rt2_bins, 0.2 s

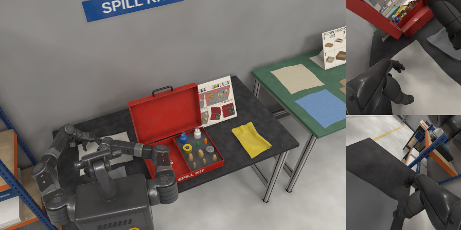R 398 149 75, 0 -1 -100, -15 99 -1, 79, tips 14 0 124, 24 94 125, 6 94 125, -10 40 66, -22 39 60. L 590 174 77, 0 0 -100, -15 99 0, 78, tips 15 0 124, 24 -93 126, 6 -93 125, -10 -40 66, -21 -39 60. Base. Camera -613 -190 1484, 69 -9 -71, -18 -98 -5

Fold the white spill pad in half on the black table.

0 128 128 128 128 128 128 46 128 128 128 128 128 128 128 128 128 128 128 128 128 128 128 128 128 128 128 128 128 48 128 128 128 128 128 128 128 128 128 128 128 128 128 128 128 165 118 126
